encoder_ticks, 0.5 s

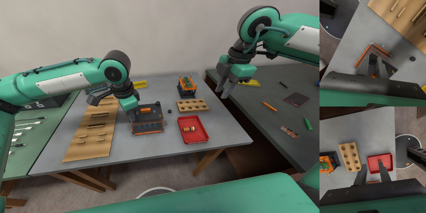R joints 129 63 -103 122 -63 100 -31, 429 -298 205, 0 0 -100, -100 0 0, 31. L joints 95 29 -77 121 102 -101 -152, 427 63 119, 0 0 -100, 91 42 0, 19. Torso joints 522. Base. Head -8 45. Camera 134 -13 456, 70 -10 -70, -14 -99 0
3517,2770,880,3440,1326,3186,1695,31,3125,2379,1171,3425,3203,901,322,19,522,0,0,2048,1954,2556

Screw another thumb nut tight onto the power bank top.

3517,2771,880,3440,1327,3186,1695,31,3124,2380,1170,3430,3197,903,323,34,522,0,0,2048,1956,2556
